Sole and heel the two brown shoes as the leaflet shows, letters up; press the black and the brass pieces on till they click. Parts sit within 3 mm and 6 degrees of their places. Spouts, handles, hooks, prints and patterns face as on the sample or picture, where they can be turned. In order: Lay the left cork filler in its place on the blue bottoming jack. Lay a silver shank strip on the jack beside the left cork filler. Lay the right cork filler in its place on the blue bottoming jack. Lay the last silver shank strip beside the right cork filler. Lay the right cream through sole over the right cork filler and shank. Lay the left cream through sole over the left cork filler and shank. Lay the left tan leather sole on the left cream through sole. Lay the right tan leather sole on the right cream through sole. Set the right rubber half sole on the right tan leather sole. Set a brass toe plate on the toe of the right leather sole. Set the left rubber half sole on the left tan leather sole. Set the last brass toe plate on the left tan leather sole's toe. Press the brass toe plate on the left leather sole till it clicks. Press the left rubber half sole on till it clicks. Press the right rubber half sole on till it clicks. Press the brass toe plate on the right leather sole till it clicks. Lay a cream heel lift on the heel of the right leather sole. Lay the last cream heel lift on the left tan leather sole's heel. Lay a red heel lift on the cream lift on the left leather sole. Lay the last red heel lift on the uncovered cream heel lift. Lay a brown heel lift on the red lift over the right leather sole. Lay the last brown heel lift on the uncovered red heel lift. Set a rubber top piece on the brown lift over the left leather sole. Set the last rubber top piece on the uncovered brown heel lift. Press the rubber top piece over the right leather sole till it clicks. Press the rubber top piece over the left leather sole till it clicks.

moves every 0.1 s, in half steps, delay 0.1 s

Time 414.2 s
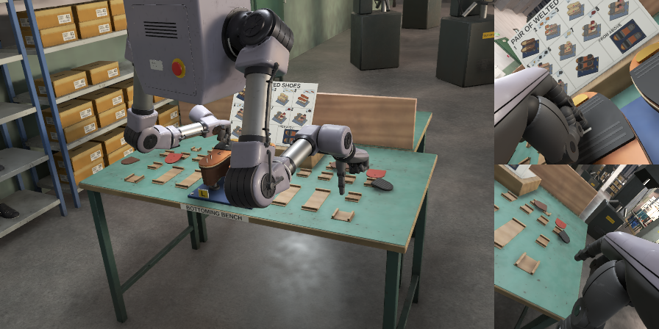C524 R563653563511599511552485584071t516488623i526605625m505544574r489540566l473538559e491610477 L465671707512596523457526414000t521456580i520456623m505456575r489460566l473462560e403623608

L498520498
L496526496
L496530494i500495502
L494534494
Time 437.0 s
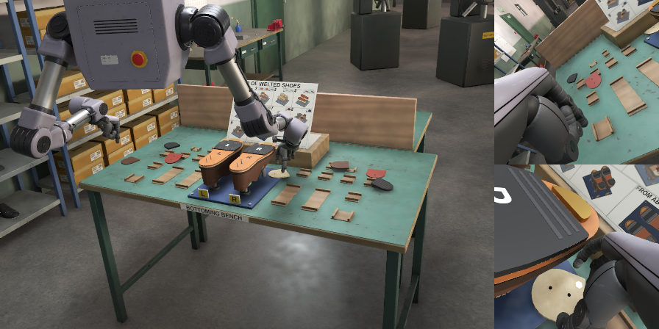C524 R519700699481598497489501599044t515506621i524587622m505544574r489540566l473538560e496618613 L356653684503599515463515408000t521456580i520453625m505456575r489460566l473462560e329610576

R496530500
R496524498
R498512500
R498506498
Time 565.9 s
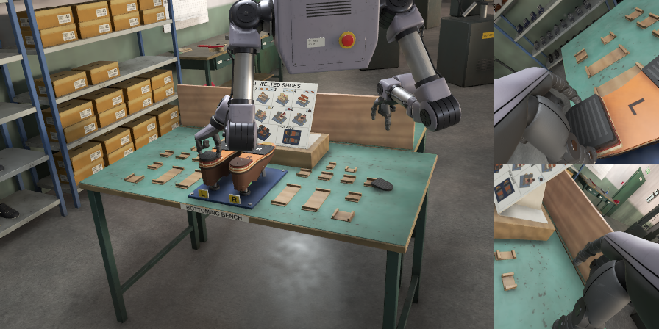C524 R619653688500599516477484596055t515499624i525594625m505543574r489540566l473538559e630610576 L448668670499600499594501467044t514494624i524412626m505456565r488459558l473461553e485618581

Lt500501500i500499500
Lt500502500i500499500
Lt500505500i500495500
Lm500500504r500501504l500501503
Li500497500m500500506r500501505l500501505
Lt501502500m500500506r500501506
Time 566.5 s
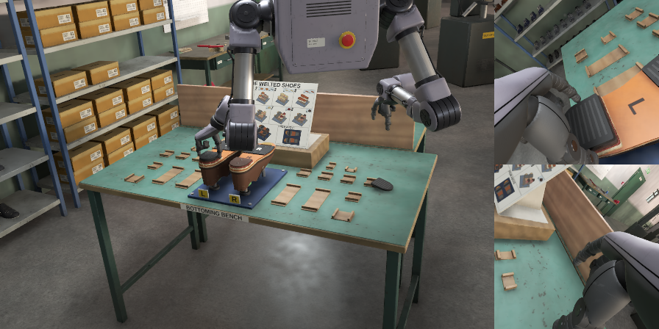C524 R619653688500599516477484596055t515499624i525594625m505543574r489540566l473538559e630610576 L448668670499600499594501467051t514498624i525408626m505456567r489460560l473462554e485618581

L500494500m500500505r500500504l500500504
L500482500
L498470496m500500502
L496458490m500500501r500500501
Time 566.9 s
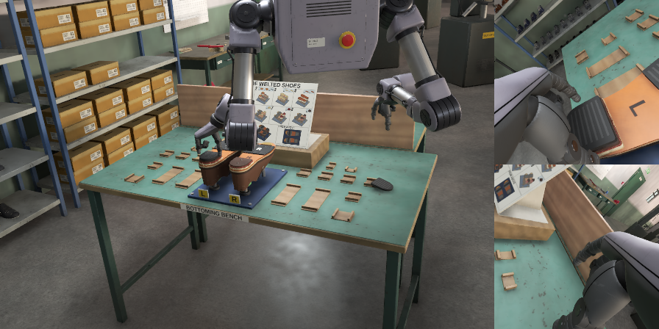C524 R619653688500599516477484596055t515499624i525594625m505543574r489540566l473538559e630610576 L448665670499600499594501467052t515499624i525408626m505456573r489460565l473462559e485618581

L495454486m500500501
L495458486
L496470490
hold
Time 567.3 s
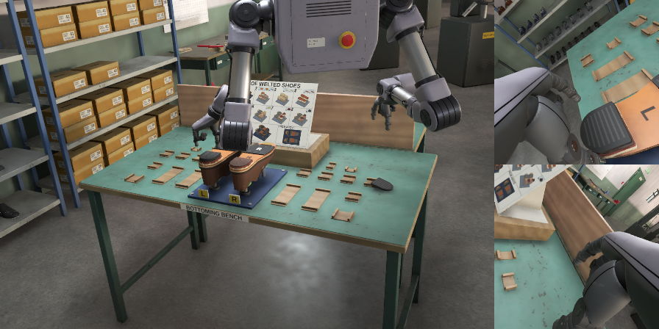C524 R619653688500599516477484596055t515499624i525594625m505543574r489540566l473538559e630609576 L447656667499600499594501467052t515499624i525408626m505456574r489460566l473462559e481616578

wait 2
L500500500
hold
L502508504
L504518510
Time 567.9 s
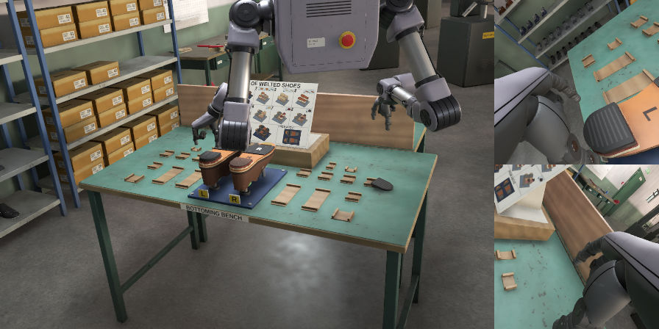C524 R619653688500599516477484596055t515499624i525594625m505543574r489540566l473538559e630610576 L447655667499600499594501467052t515499624i525408626m505456574r489460566l473462559e480616577

L505528514498500498500
L505536514
L504536510498500500500
L502534504
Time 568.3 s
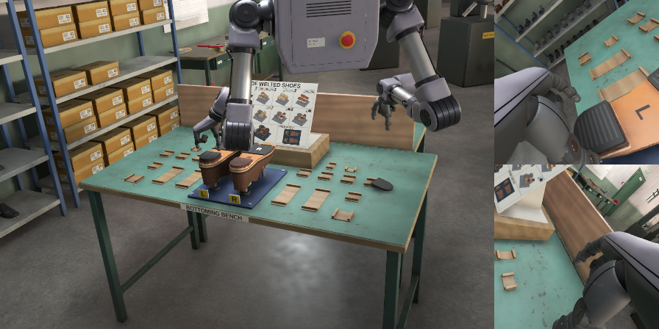C524 R619653688500599516477484596055t515499624i525594625m505543574r489540566l473538559e630610576 L448661669500600498594499467052t515499624i525408626m505456574r489460566l473462559e483618580

L502528500
L502520500500500500500
L500510500
hold
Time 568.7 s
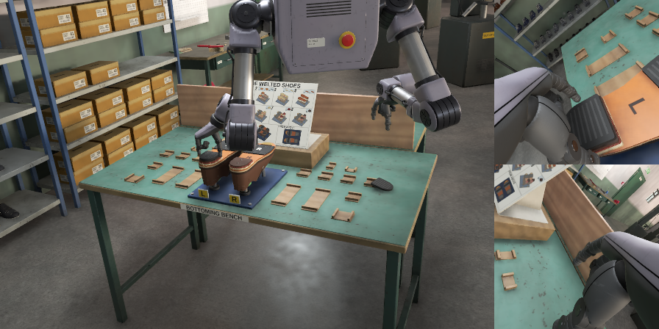C524 R619653688500599516477484596055t515499624i525594625m505543574r489540566l473538559e630610576 L449667670500600497594500467052t515499624i525408626m505456574r489460566l473462559e485618581

hold
Lt500497500i500502500
Lt500494500i500505500
Lt500494500
Lt500494500i500505500
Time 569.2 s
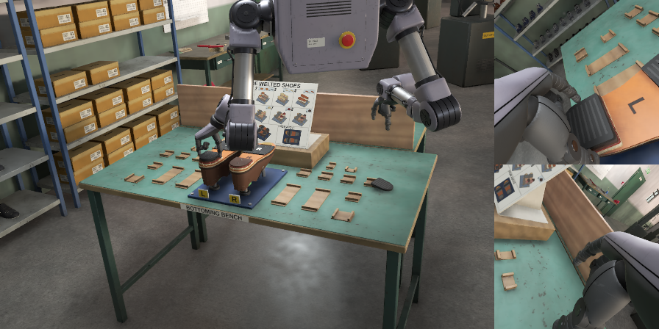C524 R619653688500599516477484596055t515499624i525594625m505543574r489540566l473538559e630610576 L448667670500600498594500467049t515497624i524410626m505456574r489460566l473462559e485618581

Lt500495500i500505500
Lt500495500i500501500
Lt500497500i500503500
Lt500494500i499507500m500500497r500500497l500500498
hold
L500496500t500494500m500500497r500500497l500500497
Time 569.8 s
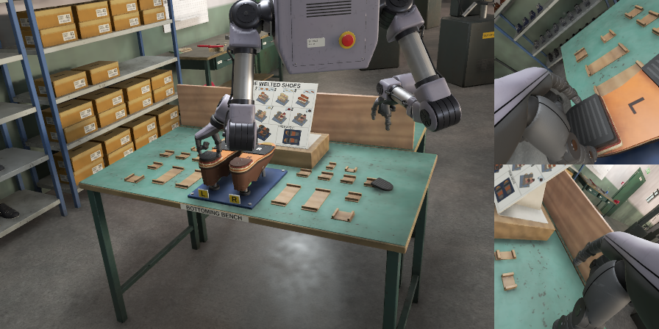C524 R619653688500599516477484596055t515499624i525594625m505543574r489540566l473538559e630610576 L448667670500600498594500467042t515492624i524413626m505456573r489460565l473462558e485618581

L500494500t501493500m500500497r500500497
L500490500m500500497r500500497l500500498
L500486500i499507500m500500497r500500497l500500498
L502480500t500496500i499507500m500500497r500499498l500500498
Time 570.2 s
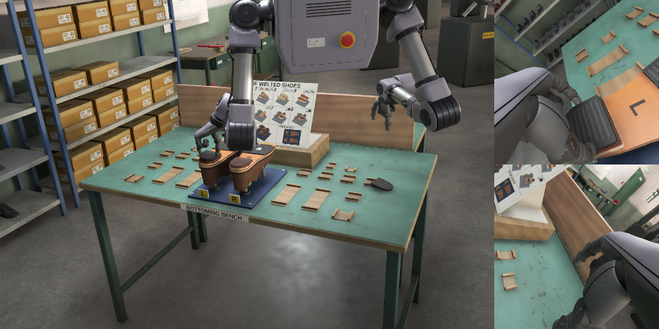C524 R619653688500599516477484596055t515499624i525594625m505543574r489540566l473538559e630610576 L448666670500600498594500467035t515486624i524417626m505456569r489460561l473462556e485618581

L502474500t500495500i500506500m500500497r500499498l500499498
L500472500t500495500i500505500
L500480500t500502500i500502500m500500508r500501507l500500505
Lt499500500i500504500
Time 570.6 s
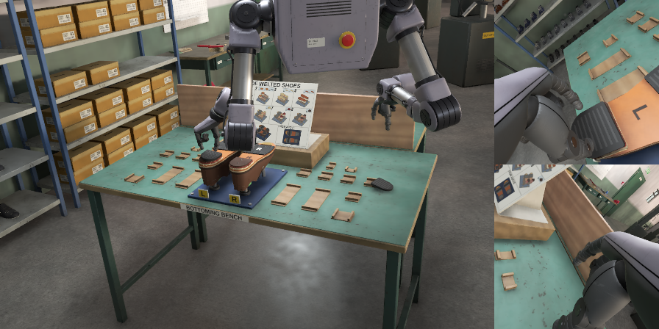C524 R619653688500599516477484596055t515499624i525594625m505543574r489540566l473538559e630610576 L448660670500600498594500467026t515481624i523424626m505456566r488459559l473461554e484618581

L500500500t500497500i500505500l500501505
Lt500496500
L500500500t500500501i500499500
Lt500506500i501493500
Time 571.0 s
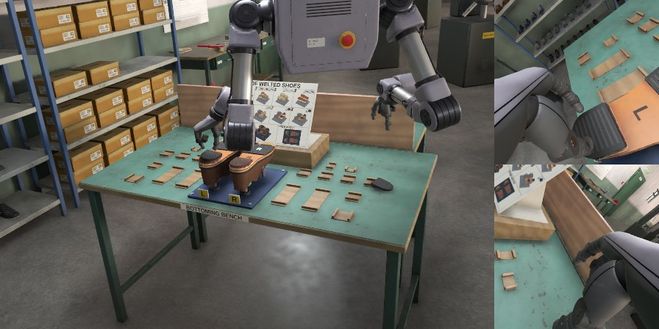C524 R619653688500599516477484596055t515499624i525594625m505543574r489540566l473538559e630610576 L448660670500600498594500467022t515480624i523429626m505456574r489460566l473463559e484618581

Lt500509500i501489500
Lt500511500i501488500
Lt500511500i501489500
Lt500511500i501490500
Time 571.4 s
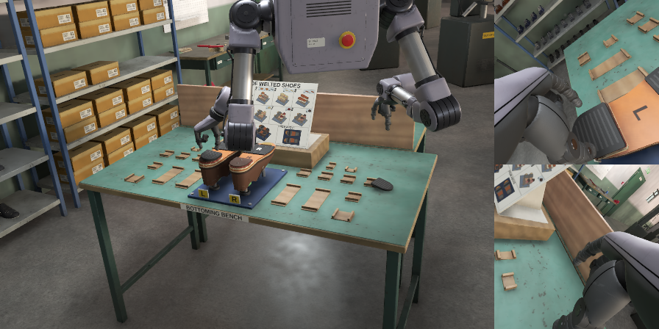C524 R619653688500599516477484596055t515499624i525594625m505543574r489540566l473538559e630610576 L449660670500600497594500467039t515490625i524417626m505456574r489460566l473463559e484618582

hold
hold
hold
L498490496
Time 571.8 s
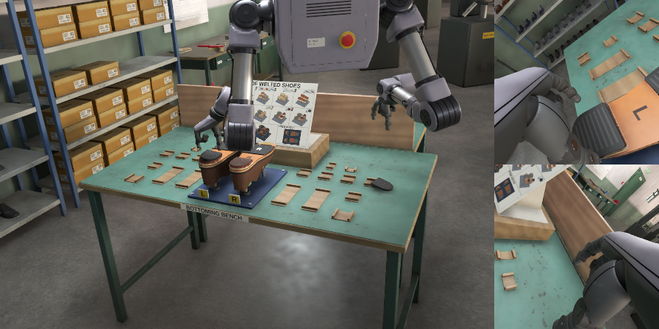C524 R619653688500599516477484596055t515499624i525594625m505543574r489540566l473538559e630610576 L449660670500600498594500467052t515499624i525409626m505456574r489460566l473463559e484618582

L496476490
L495468486
L493468486
L494476490
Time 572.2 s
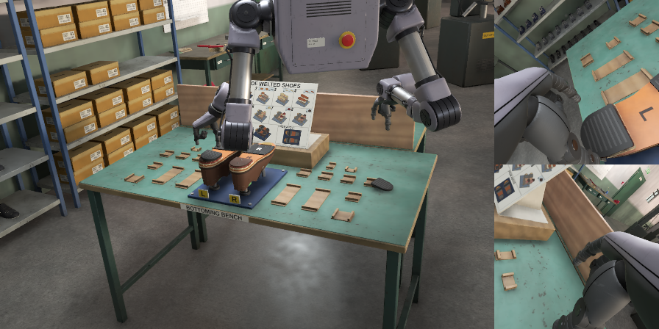C524 R619653688500599516477484596055t515499624i525594625m505543574r489540566l473538559e630609576 L448654667500600498594500467052t515499624i525409626m505456574r489460566l473463559e480617579

L498490496
hold
hold
L504512502502500502500
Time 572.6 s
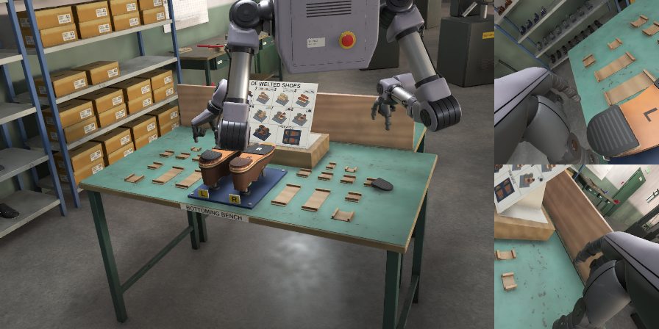C524 R619653688500599516477484596055t515499624i525594625m505543574r489540566l473538559e630610576 L447653667500600498594500467052t515499624i525409626m505456574r489460566l473463559e479616579

L508524504506500504500
L512536505508500506500
L512542505510502508500
L510546504508502506500
